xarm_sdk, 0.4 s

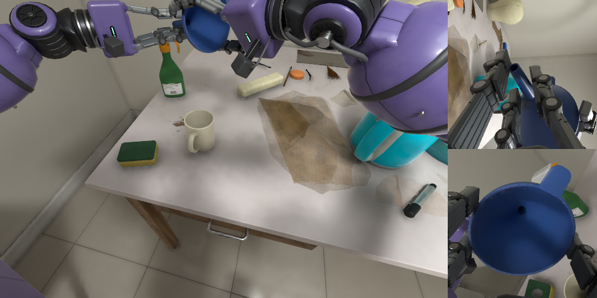R 628 159 309, 50 83 -26, 31 -45 -83, 104. L 669 232 287, 62 -78 -7, 15 3 99, 19. Head 14 50. Camera 221 19 438, 62 16 -77, 25 -97 0
right.set_servo_cartesian([628.0, 158.6, 308.6, -107.4, -29.2, -22.6])
right.set_gripper_position(688)
left.set_servo_cartesian([668.9, 232.0, 287.0, 94.0, 7.6, 38.8])
left.set_gripper_position(129)
head.move(14.3, 50.0)

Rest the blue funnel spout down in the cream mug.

right.set_servo_cartesian([628.1, 158.9, 308.6, -107.1, -29.2, -22.7])
right.set_gripper_position(652)
left.set_servo_cartesian([669.0, 231.1, 285.9, 94.3, 7.4, 38.8])
left.set_gripper_position(356)
head.move(14.2, 49.9)
